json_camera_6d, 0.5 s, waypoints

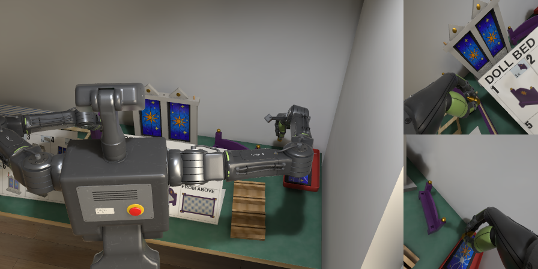R 319 1 1820, -2 73 69, -8 -69 72, 7, tips 16 35 124, 23 55 125, 6 58 126, -10 42 57, -22 41 52. L -361 18 1780, 2 73 69, -35 65 -68, 7, tips 16 -36 124, 23 -56 125, 6 -59 126, -10 -42 56, -22 -42 51. Base. Camera 1385, 1 -77 -64
{"right": {"position": [0.319, 0.001, 1.820], "rotation": [-0.996, 0.042, -0.077, -0.085, -0.686, 0.723], "gripper": 0.007, "thumb": [0.016, 0.035, 0.124], "index": [0.023, 0.055, 0.125], "middle": [0.006, 0.058, 0.126], "ring": [-0.010, 0.042, 0.057], "little": [-0.022, 0.041, 0.052]}, "left": {"position": [-0.361, 0.018, 1.780], "rotation": [0.937, 0.228, -0.266, -0.350, 0.647, -0.678], "gripper": 0.007, "thumb": [0.016, -0.036, 0.124], "index": [0.023, -0.056, 0.125], "middle": [0.006, -0.059, 0.126], "ring": [-0.010, -0.042, 0.056], "little": [-0.022, -0.042, 0.051]}, "base": [0.000, 0.000, 0.000]}

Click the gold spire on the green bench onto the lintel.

{"right": {"position": [0.297, -0.097, 1.749], "rotation": [-1.000, -0.015, -0.022, -0.005, -0.687, 0.727], "gripper": 0.000, "thumb": [0.015, 0.044, 0.121], "index": [0.022, 0.052, 0.124], "middle": [0.005, 0.052, 0.123], "ring": [-0.011, 0.043, 0.056], "little": [-0.022, 0.041, 0.052]}, "left": {"position": [-0.354, -0.086, 1.713], "rotation": [0.939, 0.224, -0.259, -0.342, 0.647, -0.681], "gripper": 0.000, "thumb": [0.014, -0.044, 0.121], "index": [0.023, -0.055, 0.124], "middle": [0.006, -0.051, 0.122], "ring": [-0.010, -0.043, 0.056], "little": [-0.021, -0.042, 0.052]}, "base": [0.000, 0.000, 0.000]}
